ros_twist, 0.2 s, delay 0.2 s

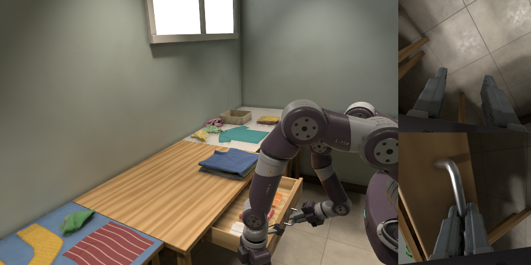R 407 -193 701, 82 0 -58, -58 -1 -82, 10. L 398 296 827, 0 0 -100, -76 64 0, 46. Base. Camera 173 857 1485, 53 -78 -32, -84 -54 -7

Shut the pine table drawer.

right_twist: {linear: {x: 0.082, y: 0.002, z: 0.000}, angular: {x: 0.00, y: 0.00, z: 0.00}}
right_gripper: {position: 0.000}
left_twist: {linear: {x: 0.000, y: 0.000, z: 0.000}, angular: {x: 0.00, y: 0.00, z: 0.00}}
left_gripper: {position: 0.046}
cmd_vel: {linear: {x: 0.000, y: 0.000}, angular: {z: 0.00}}
